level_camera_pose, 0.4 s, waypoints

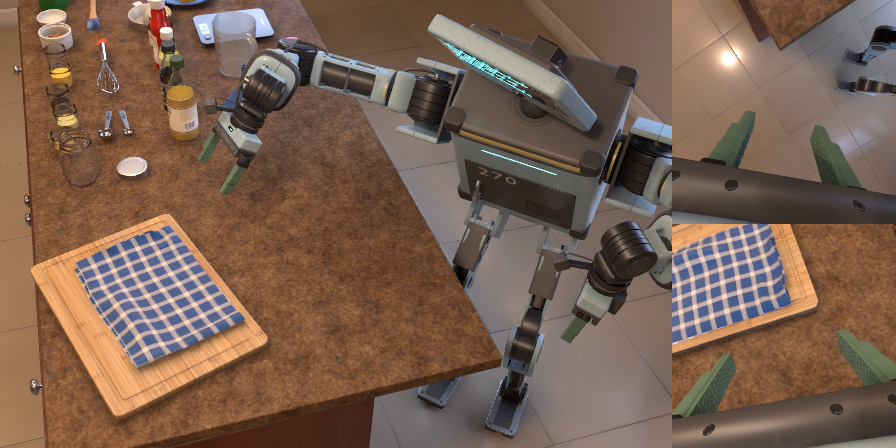R -220 1123 1358, -50 82 -28, -49 0 87, 108. L 466 1132 972, -18 98 9, 47 1 88, 60. Camera 1273, 2 68 73, 100 -3 0
R445781590450582472451500587108 L617783493482598509547501588060

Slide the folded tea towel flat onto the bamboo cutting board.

done
